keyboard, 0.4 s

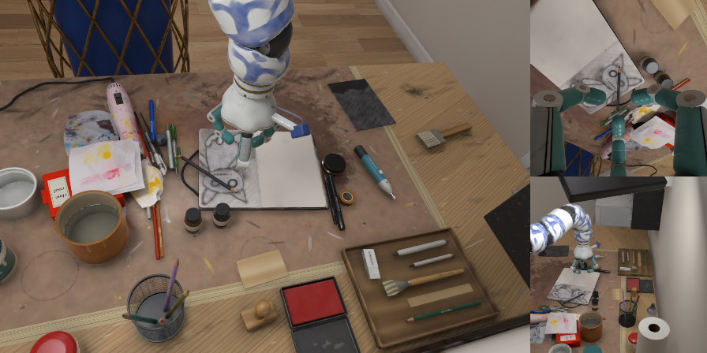R 42 509 409, 0 100 0, -87 0 -49, 36, tips 0 -26 133, 22 13 132, -22 13 132. Camera 662, 14 81 57, 99 -16 0

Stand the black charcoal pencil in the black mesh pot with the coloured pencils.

> a8 f51 w6 e21
